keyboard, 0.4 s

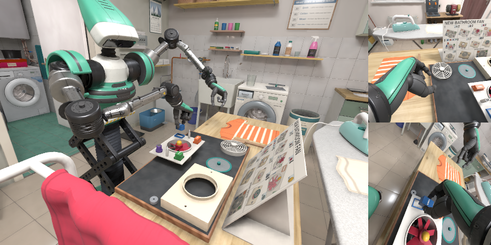R 0 351 829, 1 100 -1, 61 1 80, 10, tips 15 29 124, 15 63 125, 7 45 63, -10 43 56, -22 42 51. L 202 282 978, -18 82 -55, -95 0 32, 18, tips 15 -24 125, 15 -70 126, 7 -43 74, -10 -40 66, -21 -39 60. Base. Camera 498, 2 38 93, 100 -5 0

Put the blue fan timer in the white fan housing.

R> f23 w4 q7 x10 L> x1
